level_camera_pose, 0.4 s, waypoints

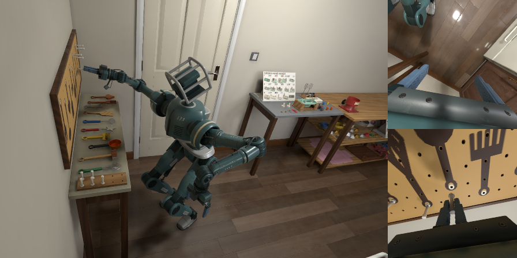R -561 552 1352, -92 -25 -31, 32 -1 -95, 11. L 152 903 727, 0 100 0, 65 0 -76, 110. Base. Camera 961, 8 54 84, 99 -15 0
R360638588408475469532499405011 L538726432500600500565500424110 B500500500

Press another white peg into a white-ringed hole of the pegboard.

R358638587408476469532499405000
